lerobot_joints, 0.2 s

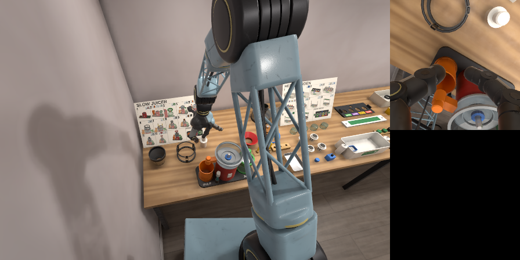R joints -22 31 -8 117 12 34 57, 604 170 237, -3 4 -100, 62 -78 -5, 26, tips 0 -26 176, 30 116 165, 0 23 178, -30 122 159. Torso joints 597. Base. Camera 18 204 984, 65 -1 -76, -1 -100 0
{"j1.pos": -22.2, "j2.pos": 31.3, "j3.pos": -7.5, "j4.pos": 116.9, "j5.pos": 12.0, "j6.pos": 33.8, "j7.pos": 57.0, "grip.pos": 17, "thumb_x.pos": 0.0, "thumb_y.pos": -25.6, "thumb_z.pos": 175.5, "index_x.pos": 30.3, "index_y.pos": 115.5, "index_z.pos": 164.7, "middle_x.pos": 0.0, "middle_y.pos": 23.4, "middle_z.pos": 178.0, "ring_x.pos": -30.3, "ring_y.pos": 122.5, "ring_z.pos": 159.0, "t1.pos": 596.9, "forward.pos": 0.0, "left.pos": 0.0, "turn_left.pos": 0.0}

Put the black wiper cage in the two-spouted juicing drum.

{"j1.pos": -20.4, "j2.pos": 32.7, "j3.pos": -3.8, "j4.pos": 115.6, "j5.pos": 8.7, "j6.pos": 32.9, "j7.pos": 47.1, "grip.pos": 17, "thumb_x.pos": 0.0, "thumb_y.pos": -26.0, "thumb_z.pos": 175.6, "index_x.pos": 30.3, "index_y.pos": 121.6, "index_z.pos": 159.3, "middle_x.pos": 0.0, "middle_y.pos": 23.4, "middle_z.pos": 178.1, "ring_x.pos": -30.3, "ring_y.pos": 125.7, "ring_z.pos": 155.9, "t1.pos": 596.9, "forward.pos": 0.2, "left.pos": 0.0, "turn_left.pos": 0.0}
